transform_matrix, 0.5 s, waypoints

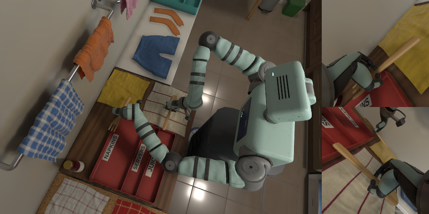R 450 -17 63, 0 0 -100, 100 0 0, 4, tips 15 27 90, 15 49 91, 5 38 54. L 707 109 61, 0 1 -100, -100 1 0, 4, tips 14 -26 90, 16 -49 92, 5 -37 54. Base. Camera 460 376 1024, 4 -38 -92, -95 -31 8
right matrix: 0.000 1.000 0.000 0.450 1.000 0.000 0.003 -0.017 0.003 0.000 -1.000 0.063; gripper: 0.004; thumb: 0.015 0.027 0.090; index: 0.015 0.049 0.091; middle: 0.005 0.038 0.054
left matrix: -0.007 -1.000 -0.003 0.707 -1.000 0.007 0.007 0.109 -0.007 0.003 -1.000 0.061; gripper: 0.004; thumb: 0.014 -0.026 0.090; index: 0.016 -0.049 0.092; middle: 0.005 -0.037 0.054
base: 0.000 0.000 0.000

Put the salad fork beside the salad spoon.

right gripper: 0.001; thumb: 0.015 0.030 0.088; index: 0.016 0.045 0.090
left matrix: -0.007 -1.000 -0.003 0.708 -1.000 0.007 0.008 0.109 -0.008 0.003 -1.000 0.061; gripper: 0.000; thumb: 0.014 -0.029 0.089; index: 0.016 -0.045 0.090
base: -0.042 -0.053 -0.001
